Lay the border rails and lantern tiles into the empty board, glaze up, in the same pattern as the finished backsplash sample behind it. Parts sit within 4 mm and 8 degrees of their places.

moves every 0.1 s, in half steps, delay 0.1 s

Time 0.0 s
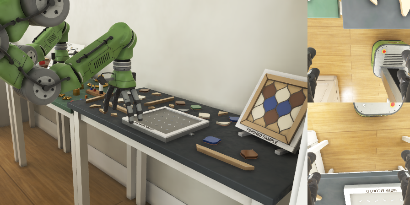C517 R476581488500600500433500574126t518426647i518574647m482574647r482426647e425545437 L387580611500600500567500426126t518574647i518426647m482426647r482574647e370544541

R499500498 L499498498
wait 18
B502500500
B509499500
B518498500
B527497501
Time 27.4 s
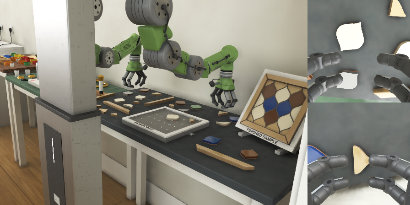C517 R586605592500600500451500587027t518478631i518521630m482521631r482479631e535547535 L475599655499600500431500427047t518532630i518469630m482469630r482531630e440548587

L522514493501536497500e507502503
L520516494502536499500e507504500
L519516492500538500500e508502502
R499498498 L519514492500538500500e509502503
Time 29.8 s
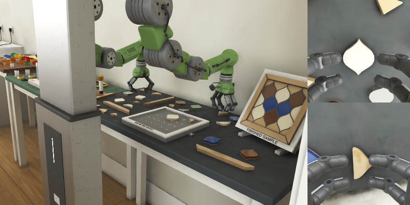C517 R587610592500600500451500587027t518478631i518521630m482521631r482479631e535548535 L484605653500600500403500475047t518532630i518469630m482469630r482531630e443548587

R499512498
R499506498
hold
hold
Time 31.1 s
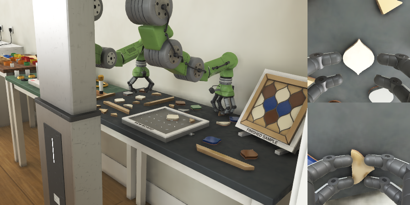C517 R587613592500600500451500587015t518484631i518515632m482515632r482484632e535549535 L484605653500600500403500475047t518532630i518469630m482469630r482531630e443548587

Rt500505497i500492495m500492494r500510494
hold
R499492498r500509495
R499480498
R496464498500496500500
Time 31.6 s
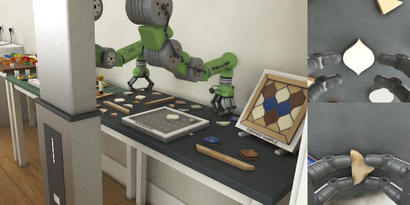C517 R587613592500600500451500587015t518484631i518515631m482515631r482485631e535549535 L484606653500600500403500475047t518532630i518469630m482469630r482531630e443548587

R490452492500486500500
R482448488500476500500
R474456481500468500500
R467468479500462500500
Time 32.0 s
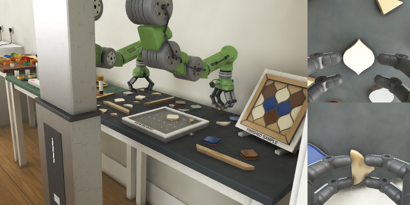C517 R585604591500600500443500582015t518484631i518515631m482515631r482485631e533548533 L484606653500600500403500475047t518532630i518469630m482469630r482531630e443548587

R462480475500460500500
R460488471498460501500
R458496472498462501500
R458498472500462500500
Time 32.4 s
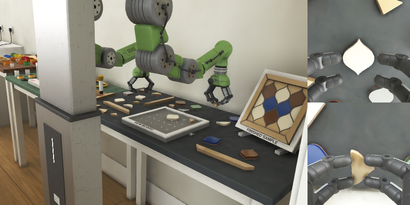C517 R577600586500600501422500563015t518484631i518515631m482515631r482485631e528550528 L484605653500600500403500475047t518532630i518469630m482469630r482531630e443548587

R458500472500460500500
R458500472498460501500
R458500472498462501500
R458500472498462501500
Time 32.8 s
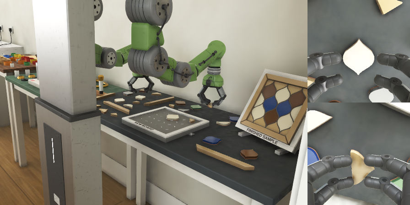C517 R569600581500600501408500538015t518484631i518515631m482515631r482485631e521552522 L484605653500600500403500475047t518532630i518469630m482469630r482531630e443548587

R458500472500462500500
R458500472500462500500
R458498472500462500500
R458498472498460501500
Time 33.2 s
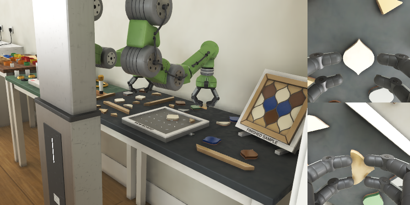C517 R560600576500600501401500511015t518484631i518515631m482515631r482485631e514554515 L484605653500600500403500475047t518532630i518469630m482469630r482531630e443548587

R458500472498460501500
R458500472500462500500
R458500472500462500500
R458498472500462500500
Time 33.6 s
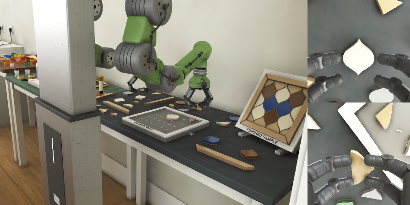C517 R551600570500600500402500482015t518484631i518515631m482515631r482485631e508554508 L484605653500600500403500475047t518532630i518469630m482469630r482531630e443548587

R458500472498460501500
R458500472498460501500
R458500472500462500500
R462502475500464500500
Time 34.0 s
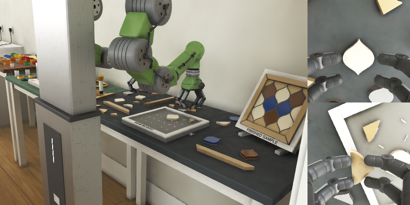C517 R543600564500600500411500455015t518484631i518515631m482515631r482485631e502553501 L484605653500600500403500475047t518532630i518469630m482469630r482531630e443548587

R470508479498466501500
R478510485498470501500
R487510492500480500500
R494506494501490502500
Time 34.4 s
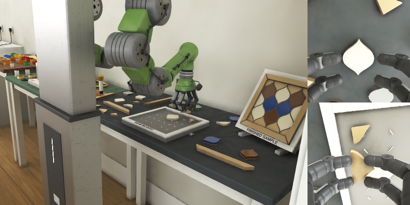C517 R536601560500600500425500434015t518484631i518515631m482515631r482485631e498553495 L484605653500600500403500475047t518532630i518469630m482469630r482531630e443548587

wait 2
R499498498
hold
R499500498 L499500498
R500504500500502500500 L498506501
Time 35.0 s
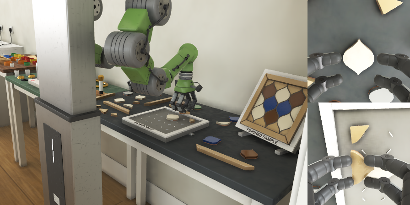C517 R535602560500600500428500431015t518484631i518515631m482515631r482485631e497553494 L484605653500600500403500475047t518532630i518469630m482469630r482531630e443548587

R500510500 L498512501
R500516500500502500500 L498520501
R498520501 L498524501
R498520501502502499500 L498524501
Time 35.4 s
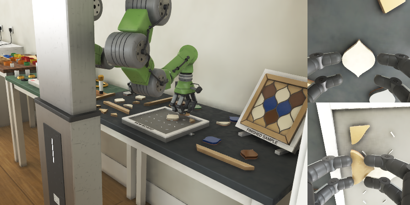C517 R536604560499600500427500432015t518484631i518515631m482515631r482485631e498555494 L483609653500600500403500475047t518532630i518469630m482469630r482531630e443550588

R499518498 L499520498
R501512497 L499516498
R499506498 L499508498
R499502498 L499502498
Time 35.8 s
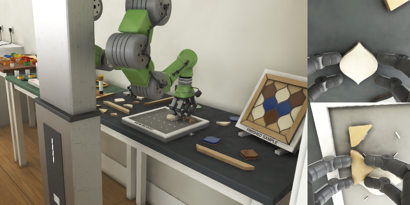C517 R536608560500600501426500432015t518484631i518515631m482515631r482485631e497556494 L483613653500600500403500475047t518532630i518469630m482469630r482531630e443551588

R499500498t500504498i500492495r500510494
Re499482503
Re499482503
hold
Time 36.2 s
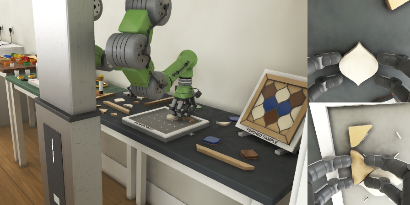C517 R536608561500600501426500432015t518484631i518515631m482515631r482485631e497556494 L483613653500600500403500475047t518532630i518469630m482469630r482531630e443551588

hold
hold
R499500498500500500500t500502499i500496498m500496498r500505497 Lt500496500i500505500m500505500r500495500
Rt500501500i500499500m500499500r500501500 L499500498
R499498498t500499500i500501500m500501500r500499500 Lt500496500i500505500m500505500r500495500
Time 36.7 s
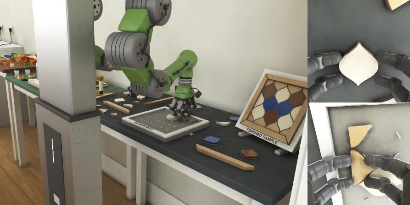C517 R535608560500600500426500432015t518484631i518515631m482515631r482485631e497555494 L483613653500600500403500475046t518531630i518469630m482469630r482531630e443551588

Rt500498500i500502500m500502500r500498500 Lt500499500i500499500m500505500r500495500
Rt500497500i500503500m500503500r500497500 Lt500498500i500502499m500502499r500498499
Rt500494500i500506500m500506500r500494500 Lt500496499i500506498m500506498r500494498
Rt500496500 Lt500494498i500510496m500509496r500491496
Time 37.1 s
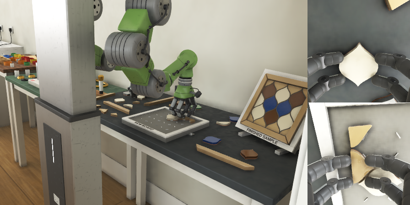C517 R535608560500600500426500432019t518482631i518517631m482517631r482483631e497555494 L483613653500600500403500475041t518529631i518471631m482472631r482527631e443552588

Ri500504500
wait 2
Li500510497
hold
R499492498 L499492498
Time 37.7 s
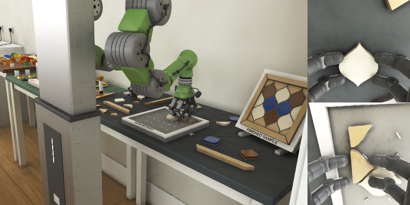C517 R535608560500600500426500432028t518478631i518522631m482522631r482478631e497555494 L483614653500600500403500475041t519529631i518471630m482472631r482527631e443551588

R499480498 L499480498
R505468497500494500500 L502464492502504499500
R516458495500486500500 L508450480502510499500
R533462495500476500500 L519448459500518500500
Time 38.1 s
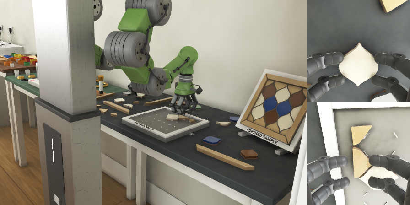C517 R536603560500600500428500430028t518478631i518522631m482522631r482478631e497553494 L484609652500600500403500477041t519529631i518472631m482472631r482528631e443550587

R553480494499468498500 L528454436498524501500
R569494493499464498500 L534468418498528501500
R580498491500462500500 L537480404500530500500
R585498492500460500500 L536490398500532500500e482512454
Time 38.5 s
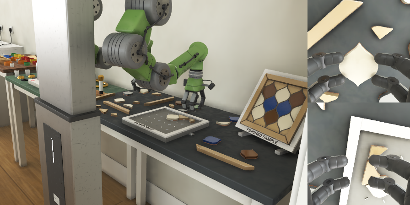C517 R548600559500600500446500416028t518478631i518522631m482522631r482478631e501549498 L490600639500600500400500495041t519529631i518472631m482472631r482528631e442548580

R587498491501460497500 L531496394498530501500e480518458
R587506491501462497500 L525500393498530501500
R585518492502462499500 L522498392497530499500
R579524493501462497500 L518500393497530499500
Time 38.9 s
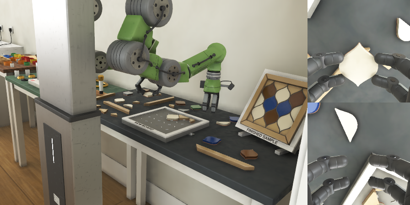C517 R567601558499600500472500404028t518478631i518522631m482522631r482478631e510547505 L496599617500600501401500517041t519529631i518472631m482472631r482528631e437550571

R565522493501464497500 L514500393497530499500
R544516495501472497500 L510500391499530498500
R524510496501482497500 L505500391500530500500
R509504499501490497500e504500502 L500500390498530501500e473510491
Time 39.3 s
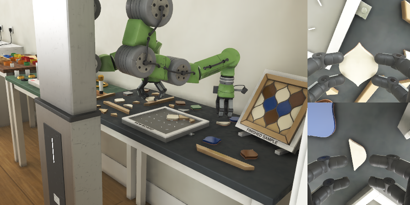C517 R580605557499600500495500400028t518478631i518522631m482522631r482478631e518547509 L500599594500600501407500538041t519529631i518472631m482472631r482528631e430551565

Re504502502 L495500391497530499500e488506496
R497498499500500500500 L491502391497530499500
L489500388497530499500
L485504397497530499500
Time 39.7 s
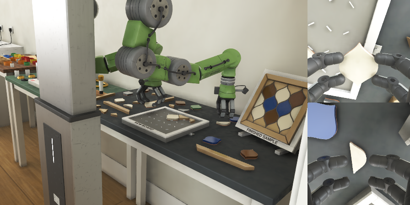C517 R580605557500600500498500400028t518478631i518522631m482522631r482478631e519547510 L499599572500600501418500557041t519529631i518472631m482472631r482528631e424552563

L486510416498528501500
L488512441498522501500
L493510464497516499500
L496506483
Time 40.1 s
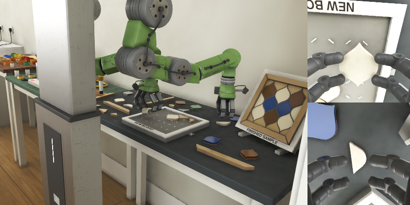C517 R580605557500600500498500400028t518478631i518522631m482522631r482478631e519547510 L496601556500600501430499571041t519529631i518472631m482472631r482528631e422553565

hold
hold
L499498498
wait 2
L497500499
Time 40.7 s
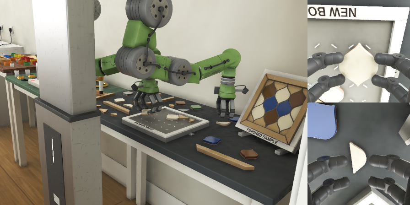C517 R580605557500600500498500400028t518478631i518522631m482522631r482478631e519547510 L496602555500600500431500572041t519529631i518472631m482472631r482528631e421554565

R498498501
hold
L498500501
R497500499
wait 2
L499502498
L500508500
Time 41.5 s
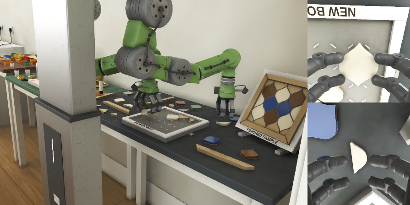C517 R580605557500600500498500400028t518478631i518522631m482522631r482478631e519547510 L496602555500600500431500572041t519529631i518472631m482472631r482528631e421554565

L498514501
L498520501
L499522498
L499522498
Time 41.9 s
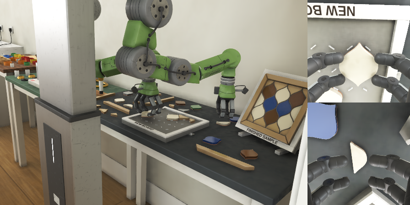C517 R580605557500600500498500400028t518478631i518522631m482522631r482478631e519547510 L496605555500600500431500572041t519529631i518472631m482472631r482528631e421555565

L497516499
L498512501
hold
hold
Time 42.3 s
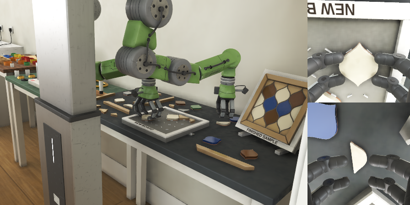C517 R580605557500600500498500400028t518478631i518522631m482522631r482478631e519547510 L496608555500600500431500572041t519528631i518472631m482472631r482527631e421557565

hold
Lt500495498i500507498m500507498r500493498
Lt500498499i500503499m500502499r500498499
Lt500501500i500499500m500499500r500501500
Lt500502500
Lt500503500i500497500m500497500r500503500
Li500497500m500497500
